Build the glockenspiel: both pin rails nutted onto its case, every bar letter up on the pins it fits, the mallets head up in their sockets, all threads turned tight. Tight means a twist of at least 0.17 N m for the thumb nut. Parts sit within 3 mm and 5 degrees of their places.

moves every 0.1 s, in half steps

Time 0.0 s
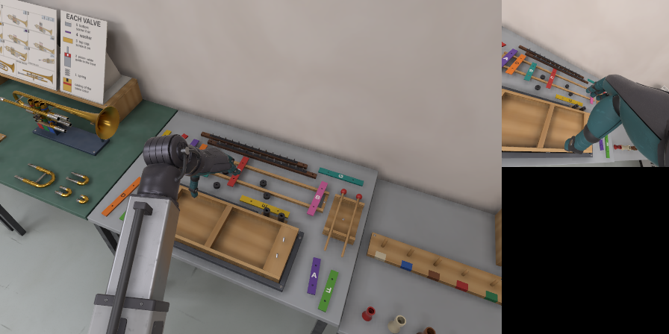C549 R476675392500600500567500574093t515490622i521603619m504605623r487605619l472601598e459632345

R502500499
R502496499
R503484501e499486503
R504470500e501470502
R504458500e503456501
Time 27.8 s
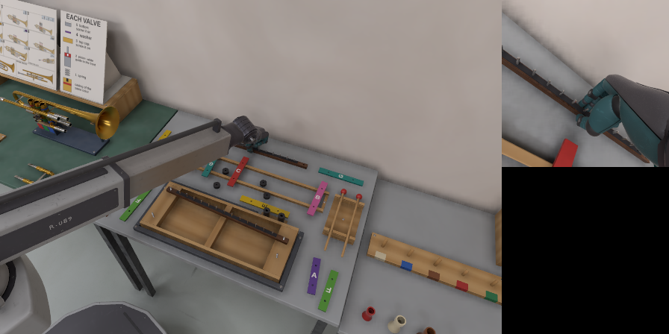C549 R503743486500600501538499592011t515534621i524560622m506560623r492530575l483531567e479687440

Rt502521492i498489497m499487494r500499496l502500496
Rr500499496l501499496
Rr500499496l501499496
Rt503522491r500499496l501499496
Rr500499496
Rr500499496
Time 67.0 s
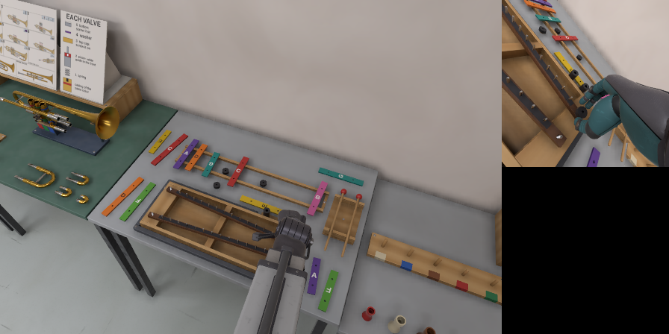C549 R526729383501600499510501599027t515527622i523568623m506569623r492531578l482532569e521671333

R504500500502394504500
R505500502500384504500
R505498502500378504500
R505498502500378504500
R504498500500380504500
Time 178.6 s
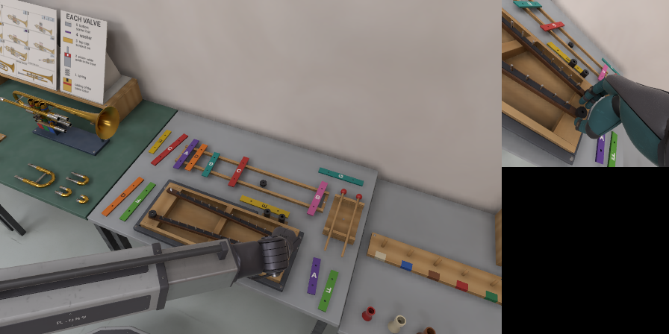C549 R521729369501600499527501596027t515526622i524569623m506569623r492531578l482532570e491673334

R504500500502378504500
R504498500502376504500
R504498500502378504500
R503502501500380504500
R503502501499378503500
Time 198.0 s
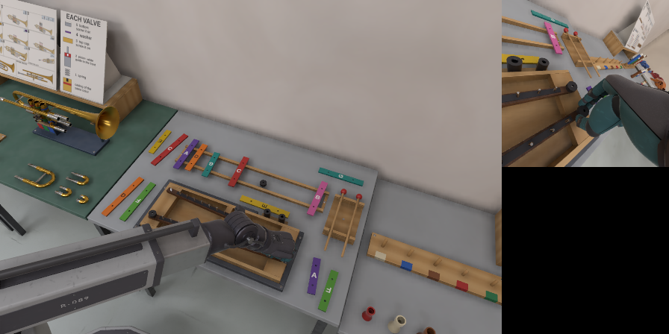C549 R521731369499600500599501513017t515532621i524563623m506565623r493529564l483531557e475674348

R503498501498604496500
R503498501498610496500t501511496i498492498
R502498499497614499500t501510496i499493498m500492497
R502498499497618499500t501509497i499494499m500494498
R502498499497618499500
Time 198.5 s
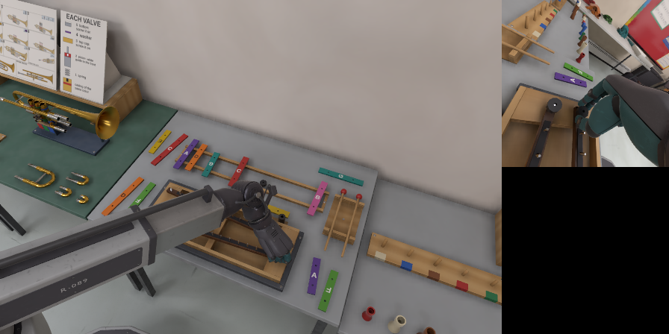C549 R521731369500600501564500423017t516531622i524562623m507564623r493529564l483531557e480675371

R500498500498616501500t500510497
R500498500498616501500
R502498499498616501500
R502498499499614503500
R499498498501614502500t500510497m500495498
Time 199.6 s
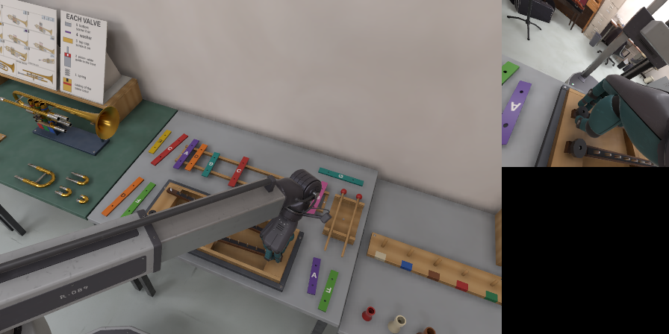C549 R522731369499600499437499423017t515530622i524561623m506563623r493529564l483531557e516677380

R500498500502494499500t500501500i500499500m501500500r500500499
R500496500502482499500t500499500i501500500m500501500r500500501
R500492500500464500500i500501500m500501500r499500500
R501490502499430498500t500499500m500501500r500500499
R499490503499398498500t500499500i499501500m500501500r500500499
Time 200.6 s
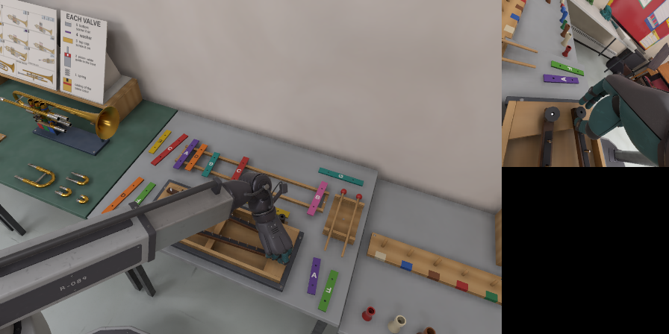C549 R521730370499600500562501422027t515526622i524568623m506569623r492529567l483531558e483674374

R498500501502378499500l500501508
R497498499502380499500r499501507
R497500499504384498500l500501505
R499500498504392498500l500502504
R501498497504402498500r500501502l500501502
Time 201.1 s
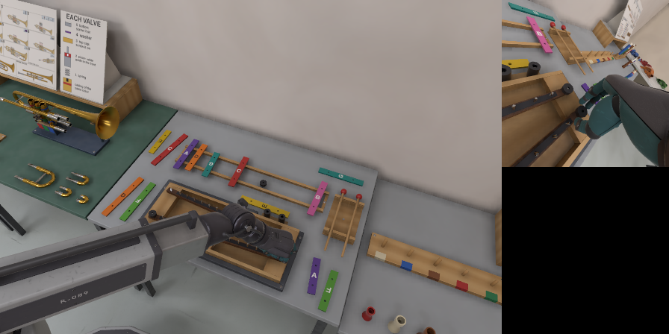C549 R520730370499600499599501515027t515526622i524569623m506569623r491530577l482532567e474673350

R504498498504408498500l500501502
R504500498502410499500
R504500498502410499500l500500502
R502500499503402501500
R504500498503390501500
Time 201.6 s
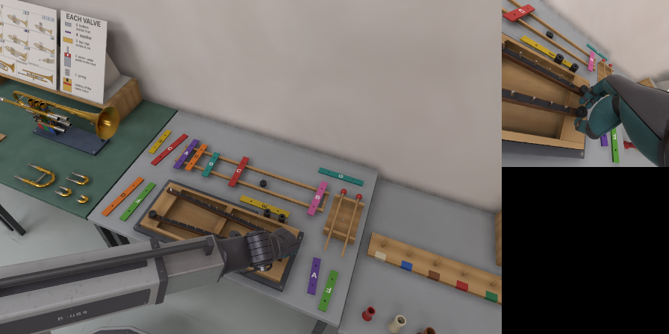C549 R520730369500600499555501583027t515526622i524569623m506569623r491531578l482532570e486673336

R504500500503382501500
R504500500504378503500
R504500500502376504500
R504500500499378503500
R502502499499378503500
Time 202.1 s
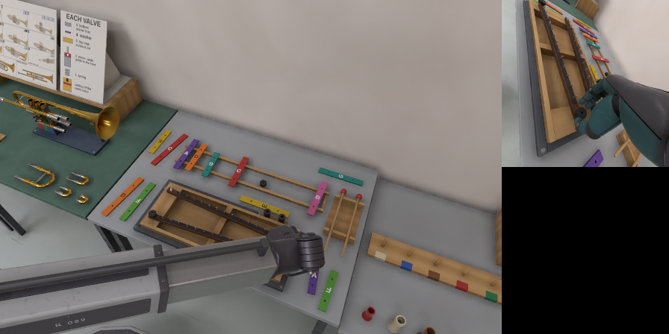C549 R521729369502600500453501588027t515526622i524569623m506569623r491531578l482532570e514674338

R503502501499376503500
R504506500499378503500
R504510500497380504500
R503510501497404504500
R502506504497450504500
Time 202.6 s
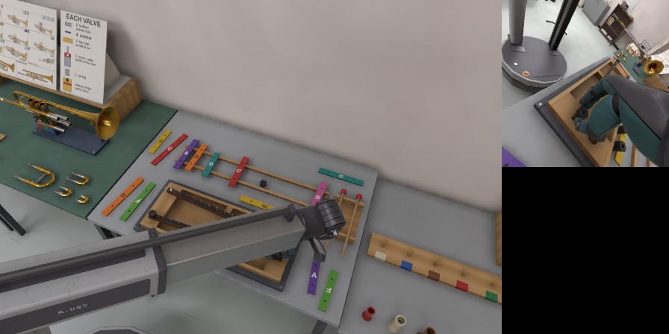C549 R521731369501600501400501505027t515526622i524569623m506569623r491531578l482532570e527676360

R501502502498484501500
hold
hold
Rt500503500i500494500m500496500
Rt500505500m500495500
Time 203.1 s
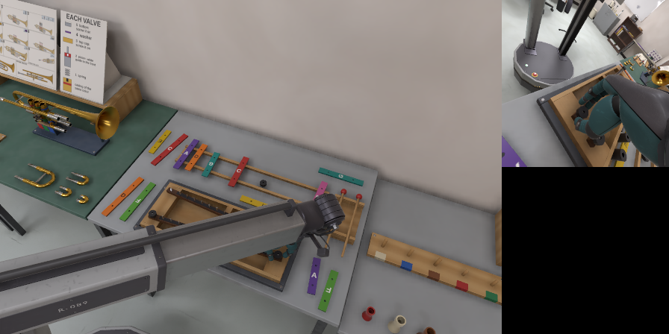C549 R521731369500600500400500498023t515528622i524566623m506567623r491531578l482532570e527676363

Rm500495500
Rt500501500m500499500
Rt501507497i499496499m500497498r500499498l501500500
Rt501513495i498493498m500494497r500499496l501499496
R500500500500524500500t501516495i498492498m500492497l502499496
R498500501500570500500t501515495r500499496l502499496
R498500501500602500500t502516495i499492498r500499496l501500496
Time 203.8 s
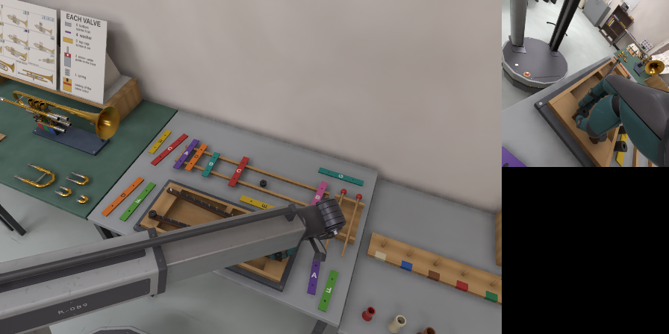C549 R521731369501600500402501519017t515531621i523562623m506564623r491530575l483531565e527676357

R498500501502614499500t502516494m499491497r500499496l501499496
R498500501502616499500t503518494i499491498m499491496r500499496l501499496
R498500501502616499500i499492498r500499496l501500496
R500500500501616497500r500499496
R498500501501616497500t502516494r500499496
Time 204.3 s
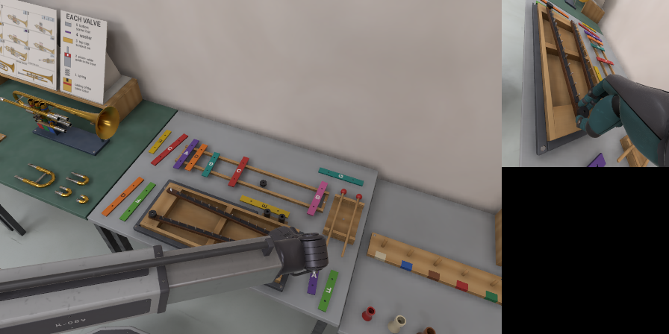C549 R521731369500600499466501594016t515531621i524561623m506564622r492529569l484530559e511676337

R498500501501616497500t502515495m500491497r500500496l500500498
R500500500501616497500
R500500500500612496500r500500496
R500500500498606496500
R500500500498600496500t503513495i498492498r500500497
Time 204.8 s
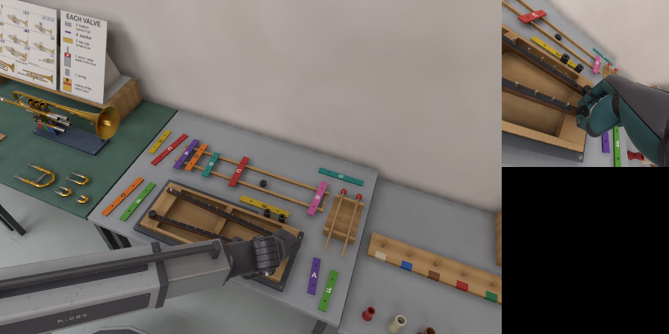C549 R521731369499600499562501578016t515532621i524562623m506565623r492528565l484530556e485674336

R500500500498596496500t502511496
R498500501499590498500
R500500500499592498500
R500500500498596496500
R500498500496602497500
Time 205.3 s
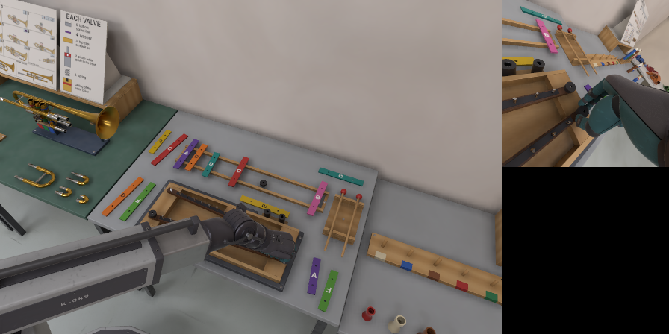C549 R521732370499600501600501505017t516532621i524563623m506565623r492528565l484530556e474674351

R502498499496608497500
R502498499497612499500
R502498499497616499500
R502498499497616499500
R502498499498614501500
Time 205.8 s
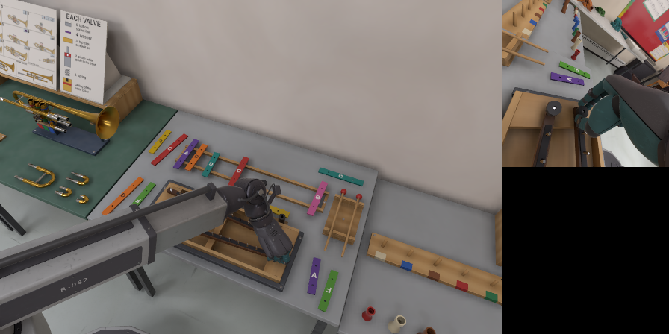C549 R522732369501600501556500417017t516531621i524562623m506564623r492528565l484530556e484676375

R500498500498614501500t499513495m499492496
R499498498498614501500
R499500498499614503500
R499500498501616502500t504516495i498491498m500491497
R499498498501598502500t505516494
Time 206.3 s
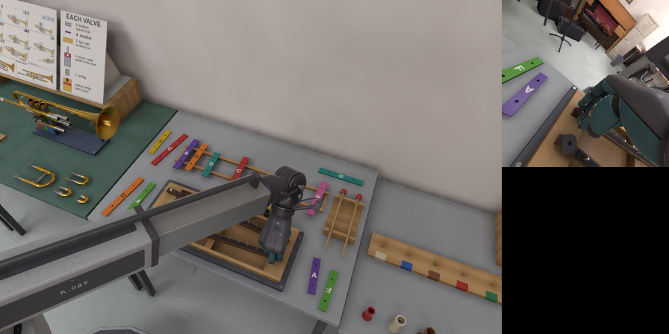C549 R522732369501600500457501410016t512531621i524561623m506563622r492528565l484530556e510676382

R499498498499554503500t506517494
Rt507514495i499494498m500493497
Rt508512497i499496499m500494498
Rt508509497i499498499m500496498
Rt505506499i499499500m500497499
Rt500501500m500499500r500500499l500500501
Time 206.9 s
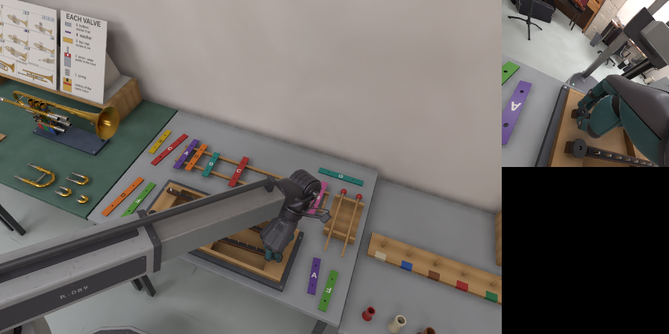C549 R522731369500600500437499422016t512530621i524560622m506563622r492528565l484530556e516677380

R498498501502492499500t499500500i499500500m500501500r500500499l499500500
R500494500502480499500i500501500r499500500l501500500
R501492502500456500500t500500499r499500500l501500500
R501490502499422498500t500499499i500501500m500501500r501500500
R499492503499396498500t500496499i500503500m500504500r501500500
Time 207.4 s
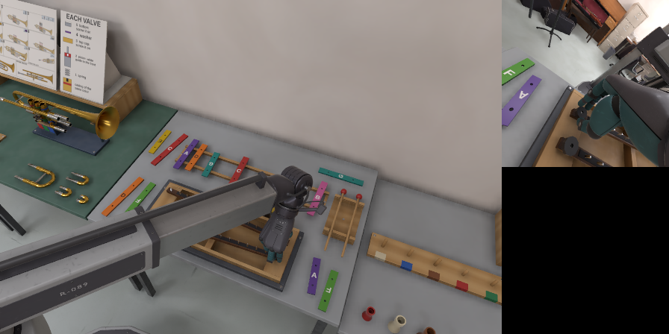C549 R522730369500600500464500407020t511529621i525563623m506565623r492528565l484530556e508675382

R498494501499386498500t500496500i500504500m500504500
R501498502500384500500t500498500i500503500m500502500
R501498502499384498500t501501501r499500502l500500502
R501498502499384498500t503501501i499503500r499500504l499500508
R498498501501384497500r499502508
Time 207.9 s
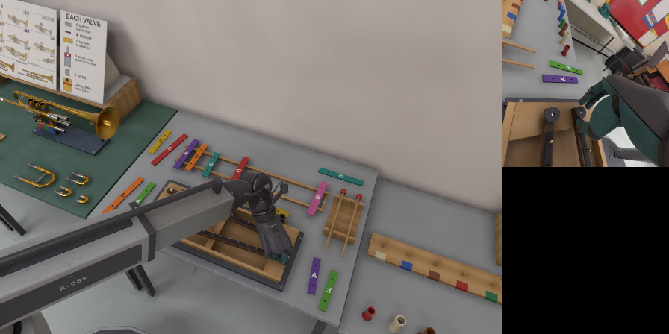C549 R521730370499600500551501414026t511526621i524566623m506568623r492528567l484530557e483674375

R499500498501382497500t503500500m500501500r500502507l499502510
R499498498501382497500t502500500r500502505
R498498501501386497500r500501503l500501505
R498498501501394497500r500501503l500501504
R499500498501402497500l500501502
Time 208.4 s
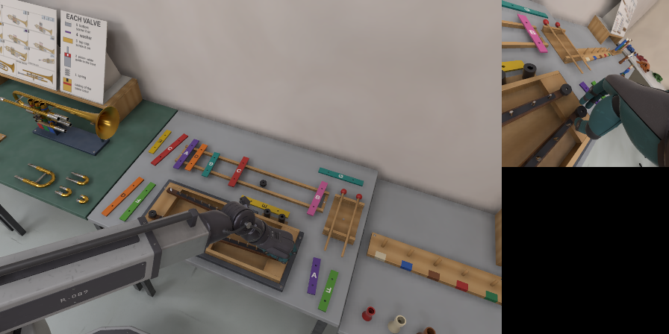C549 R521730370499600500600501499028t515526622i524569623m506569623r492531577l482532568e474673351

R503498496502404499500l500501502
R503498496502406499500l500500501
R504498498501404497500
R504498498501398497500
R504498498502392499500
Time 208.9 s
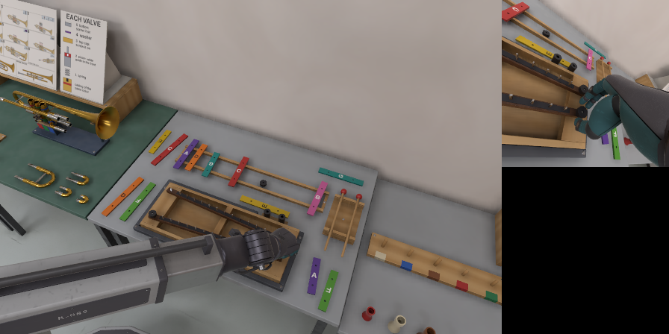C549 R521730369500600499559501581028t515526622i524569623m506569623r492531578l482532570e485673336

R504500498503388501500
R504502498503384501500
R504502498503384501500
R504506500501384502500
R504512500498386501500
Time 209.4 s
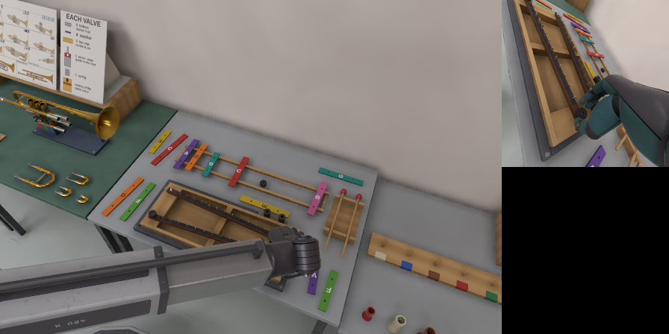C549 R521730369500600500463500593028t515526622i524569623m506569623r492531578l482532570e511674337

R504514500500400500500
R504508498501444502500
hold
hold
hold
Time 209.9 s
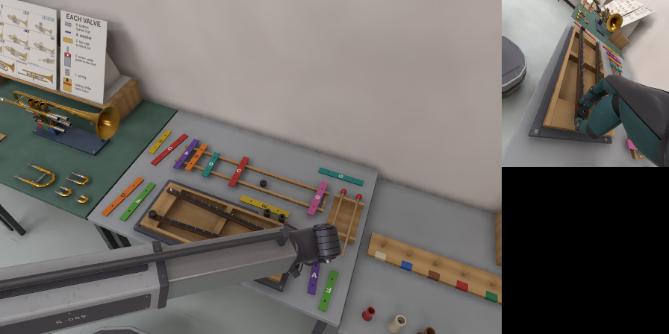C549 R521731369500600501426499567028t515526622i524569623m506569623r492531578l482532570e522676344

Rt500503500i500497500m500498500
R501500502t500505500i500495500m500496500
Ri500494500m500496500
Rt500504500i500494499m500496500
Rt501500500i500498500m500501500
Rt501510497i499495499m500495498r500500498l501500499
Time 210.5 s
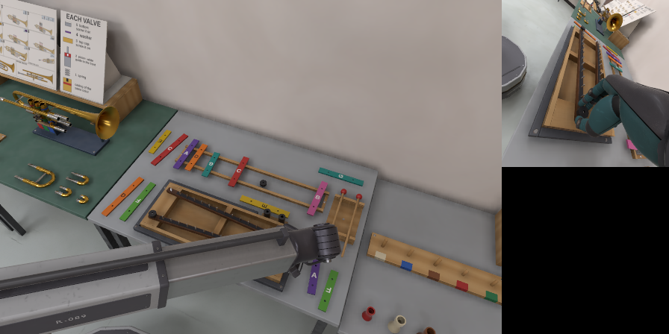C549 R521731369500600501426500567020t515530622i524563623m506566623r492531578l482532570e522676344

Rt503523490i498489497m499489495r500499496l501499497
Rt504533484i497483495m499483493l501499496
Rt504531485r500499496l502499496
Ri498483495r500499496l502500496
R500500500499510498500r500499496l501500496
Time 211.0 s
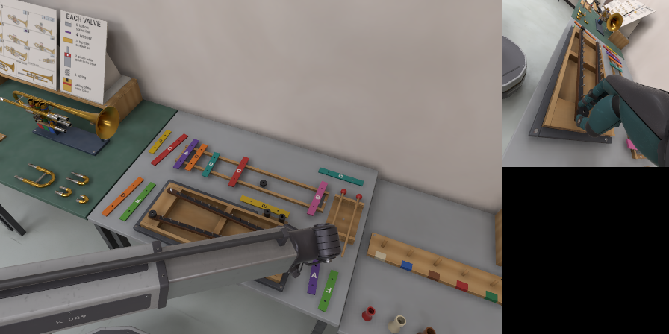C549 R521731369500600501426499567015t515532621i523561623m506564622r492530574l483531565e522676344

R498500501499538498500t503528487i498485496m500486494r500499496l501499496
R498500501500564500500t503525489i497489497m500488495r500499496l500499496
R501500502500574500500t504521491i498492497m500490496r500499496l500500497
R501500502500576500500t506517494i498495499m499492497r500499496l500500498
R501500502501576497500t509515495i498496499m499492497r500499496l500501498
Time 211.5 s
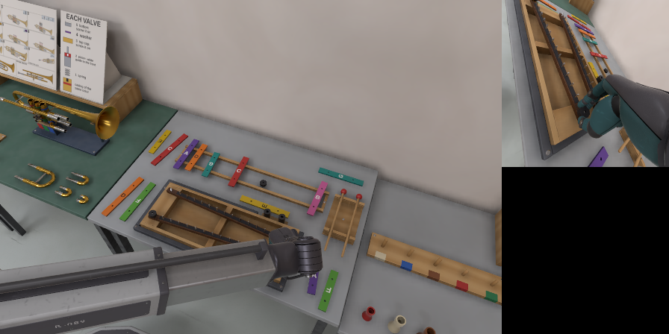C549 R521731369499600500476500597015t511532621i524559622m507566623r492528568l483530559e510676336

R502500504501574497500t509513496i498497500m499493498r500500496
R506500504501574497500t507512496i499499500m499491497
R505500502499576498500t507514495i499498499m499489496r500500497
R505500502499576498500t507517494i499496499m499488495r500501497
R507500501499576498500t507520492i498494498m499485494
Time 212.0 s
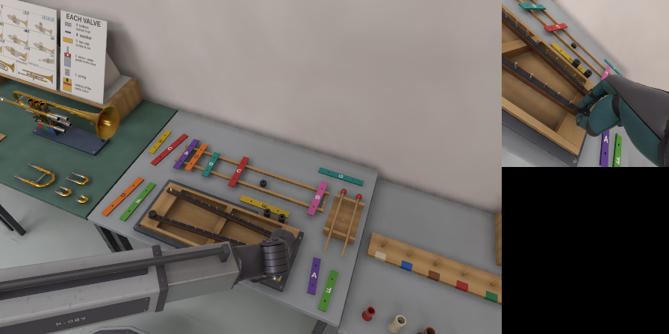C549 R520731369499600500541500591013t517534621i524558622m506567623r492529564l483531557e492675334

R508500498498576496500t503524488i498490497m499481491
R506500499498578496500t503525488m499480491
R508500498498578496500t505527486i498489496m499479490
R510500497498576496500t507524489i498493498m498482493l501500500
R509500496498576496500t505517493i499499500m498485494r499500499
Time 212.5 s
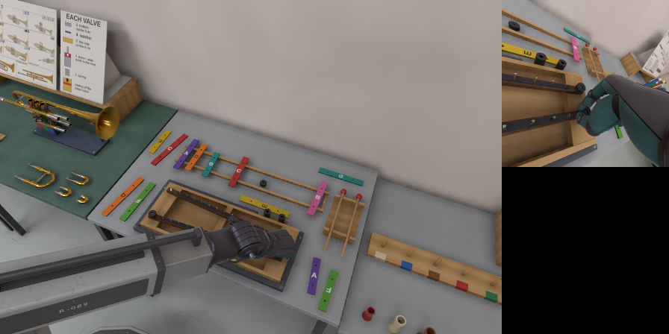C549 R520732371500600500586500551008t517537620i523552620m508567623r493529564l483531557e477675342

R510498493499564498500t502511496i500504501m497487495
R509498491497536499500t501506498i500508502m498488496
R508498489497514499500t498500500i501510503m499491497
Rt497499500i500507502m500493498
Rt498499500i501508502m500494498l501500502
Rt499500500i500504501m499496499r500501500l500500501
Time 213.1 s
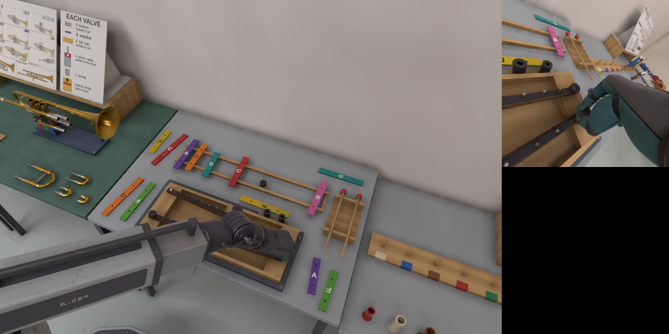C549 R520731371501600501597499523009t517536620i523551620m507569624r492529564l483531557e473675348

Rt500501500i500501500m499499500r500500499l500500501
Rt501501500i500501500m499500500r500500499l500500499
Rt501500500i500502501m500501500
Rt500499500i500503502
Rm500501500
Rt499495500i500507502m500504500
Rt498491501i500517503m500506499r500500506l500500502
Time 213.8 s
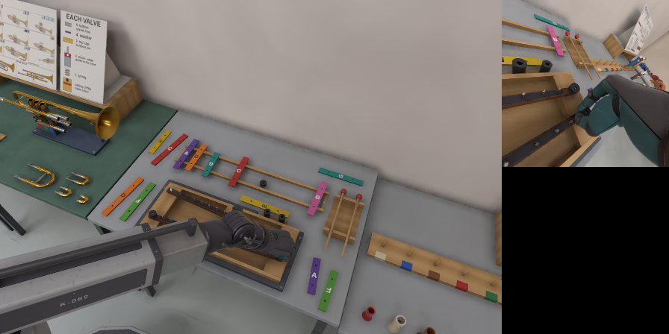C549 R520731371501600501597499523014t518533621i523552620m506572624r492529564l482531556e473675348

Rt498490501i500521503m500506499l501499508
Rt498493501i499522502m500502499r499501509l500500508
Ri499517499m500499500r499502509l500501509
Ri501504500m500498500l500501505
Rt499499500i501497500m500497500
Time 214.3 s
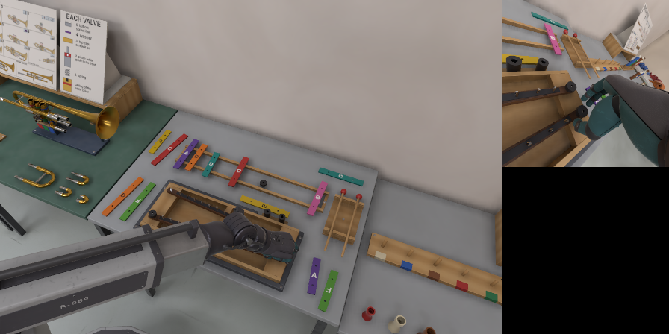C549 R521731369501600500597499523036t516524622i523577623m506575623r491531576l482531567e474674347

Rm500497500r500501502l500501502
Ri500496500l500501504
hold
hold
hold
R500484504
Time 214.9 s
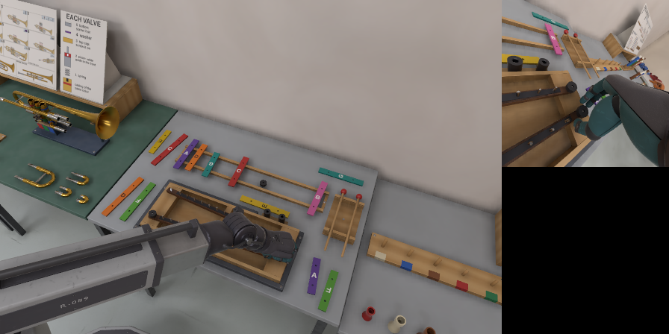C549 R521731369501600500597499523033t515524622i523571623m506572623r491532579l482532570e474674348

R499468516
R497464544498502501500
R493470572500504500500
R490484594500506500500
R489496601500510500500
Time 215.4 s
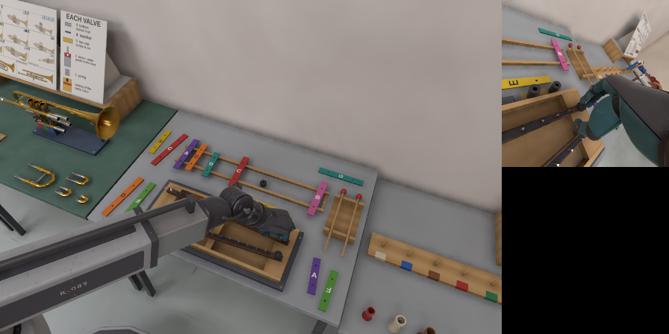C549 R519724386501600500598500519033t515524622i523571623m506572623r491532579l482532570e473669360

R489506605500512500500
R488510604500512500500
R489512605500512500500
R489510603502512499500
R489510605502512499500
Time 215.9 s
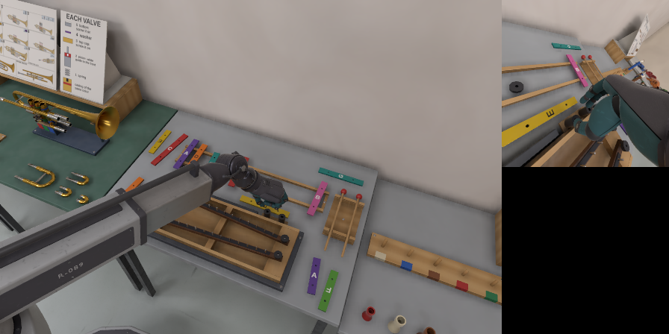C549 R516726413501600500600499508033t515524622i523571623m506572623r491532579l482532570e472671387

R489512605500512500500
R488514604501512502500
R489520601501512502500
R489532596502512499500
R491540587502510499500
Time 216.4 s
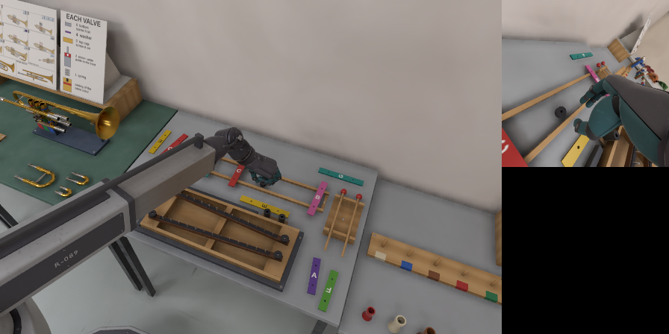C549 R513731437500600499600500497033t515524622i523571623m506572623r491532579l482532570e470676414

R496528555
R500510518500502500500
hold
hold
hold
hold
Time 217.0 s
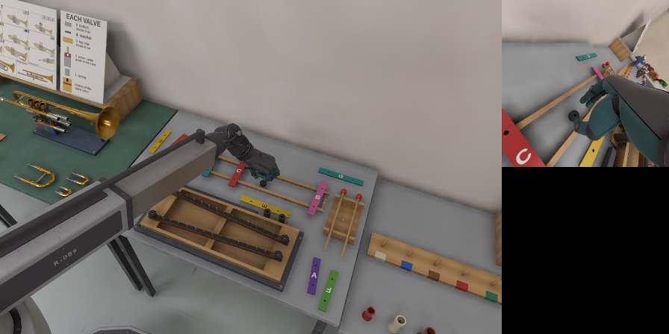C549 R512735444501600500600499495033t515524622i523571623m506572623r491532579l482532570e470679422

hold
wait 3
R502514499501500502500
R502528499
R504534498
R502530499
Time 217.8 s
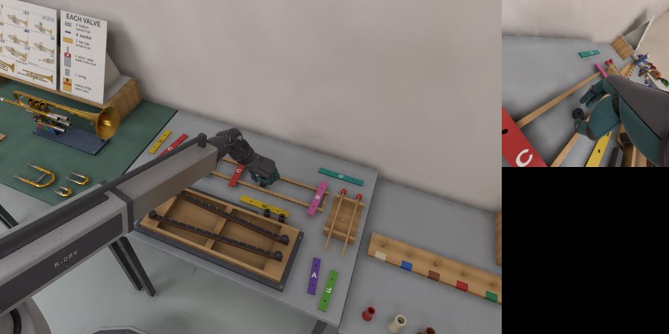C549 R512739444500600500600500495033t515524622i523571623m506572623r491532579l482532570e471683422

R502526499
R502520499
R502512499
hold
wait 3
Rt500502500i500497500m500496500
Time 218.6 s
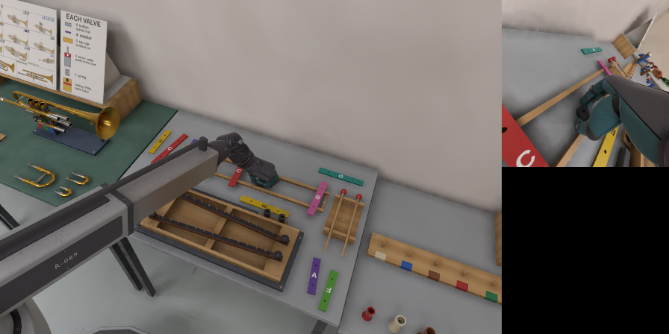C549 R512744444500600500600500495032t515524622i523571623m506572623r491532579l482532570e471687422

Rt500503500i500495500m500495500
Rt500504500i500495500m500495500
Rt500504500i500495500m500495500
Rt500503500i500495500m500495500
Rt500503500i500495499m500495500
